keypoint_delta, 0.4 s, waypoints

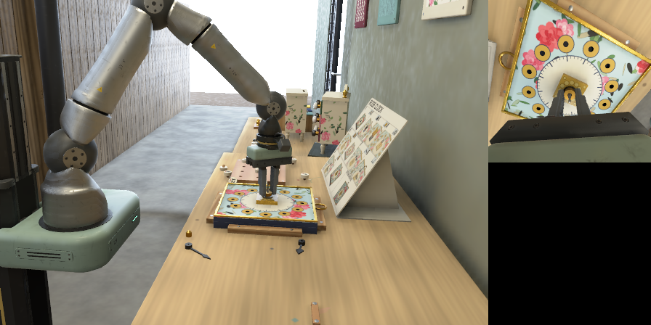R 73 392 1102, 0 100 0, -90 0 -43, 21. Base. Camera 453, 1 28 96, 100 -3 0

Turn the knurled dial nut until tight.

R499500500496500468503500531 B500500500
